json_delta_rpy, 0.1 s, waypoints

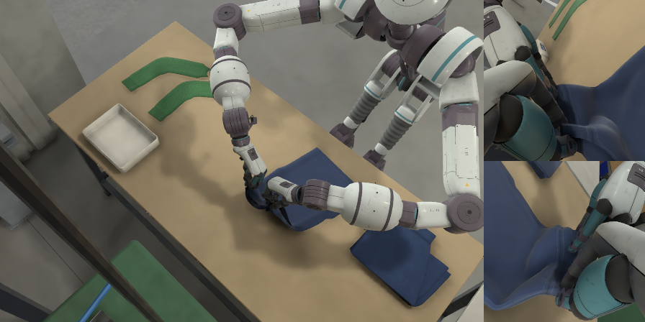R 750 -44 131, 37 5 -93, -1 100 5, 0, tips 22 58 152, 24 78 154, 9 56 78. L 744 71 130, 37 -9 -92, -1 100 -10, 0, tips 23 -46 152, 25 -69 154, 9 -56 79. Base. Camera 1239 539 1677, -30 -38 -88, -76 65 -2

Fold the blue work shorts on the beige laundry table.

{"right": {"position": {"x": 7.7, "y": 0.2, "z": -0.7}, "rotation": {"roll": 0.1, "pitch": 0.9, "yaw": 0.1}, "thumb": {"thumb_x": 3.6, "thumb_y": 30.2, "thumb_z": -15.6}, "index": {"index_x": 5.7, "index_y": -31.8, "index_z": -12.9}, "middle": {"middle_x": 0.0, "middle_y": -1.3, "middle_z": 0.5}}, "left": {"position": {"x": 8.0, "y": 0.2, "z": -0.2}, "rotation": {"roll": 0.1, "pitch": 0.7, "yaw": -0.1}, "thumb": {"thumb_x": 3.0, "thumb_y": -32.5, "thumb_z": -14.2}, "index": {"index_x": 5.8, "index_y": 31.0, "index_z": -15.5}, "middle": {"middle_x": 0.0, "middle_y": -0.4, "middle_z": -0.4}}, "base": {"forward": -6.8, "left": 0.0, "turn_left": 0.0}}
